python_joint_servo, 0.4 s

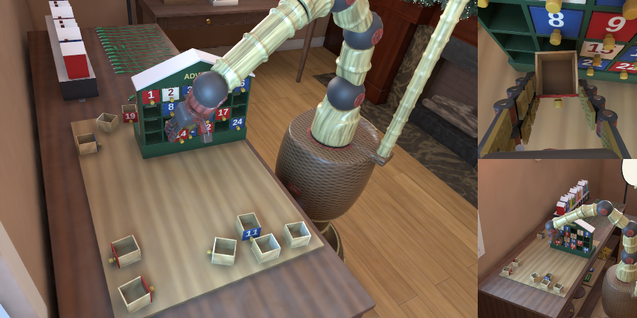R joints 7 7 37 78 -38 67 114, 581 -224 148, -12 -56 -82, -98 20 0, 49. Torso joints 138. Camera 1095 444 778, -58 -48 -65, -70 70 11
arm.servo_j([0.117, 0.117, 0.650, 1.366, -0.671, 1.164, 1.983])
arm.gripper.move(0.049)
torso.move(0.138)

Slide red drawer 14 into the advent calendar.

arm.servo_j([0.121, 0.116, 0.650, 1.368, -0.673, 1.162, 1.979])
arm.gripper.move(0.043)
